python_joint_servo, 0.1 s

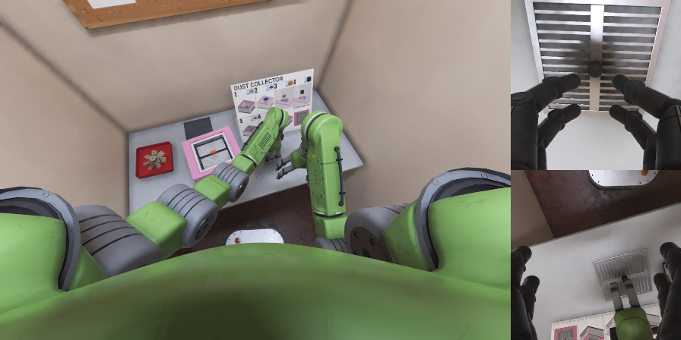R joints -5 -57 90 85 105 165 20, 347 -176 1032, 0 0 -100, 0 100 0, 126, tips 18 -74 147, 18 74 147, -18 74 147, -18 -74 147. L joints -34 37 2 54 143 113 12, 529 -102 864, -1 0 -100, 96 27 0, 31, tips 19 24 147, 18 -23 146, -18 -24 146, -18 23 146. Torso joints 798. Base. Camera 93 -4 1622, 41 -2 -91, -5 -100 0
right.servo_j([-0.085, -0.996, 1.569, 1.492, 1.828, 2.880, 0.342])
right.gripper.move(0.126)
right.move_thumb(0.018, -0.074, 0.147)
right.move_index(0.018, 0.074, 0.147)
right.move_middle(-0.018, 0.074, 0.147)
right.move_ring(-0.018, -0.074, 0.147)
left.servo_j([-0.590, 0.640, 0.033, 0.936, 2.493, 1.973, 0.215])
left.gripper.move(0.031)
left.move_thumb(0.019, 0.024, 0.147)
left.move_index(0.018, -0.023, 0.146)
left.move_middle(-0.018, -0.024, 0.146)
left.move_ring(-0.018, 0.023, 0.146)
torso.move(0.798)
base.move(0.000, 0.000, 0.000)

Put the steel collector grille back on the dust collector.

left.servo_j([-0.590, 0.669, -0.019, 0.874, 2.556, 1.849, 0.278])
left.gripper.move(0.033)
left.move_index(0.018, -0.024, 0.146)
left.move_middle(-0.018, -0.025, 0.146)
left.move_ring(-0.018, 0.024, 0.146)
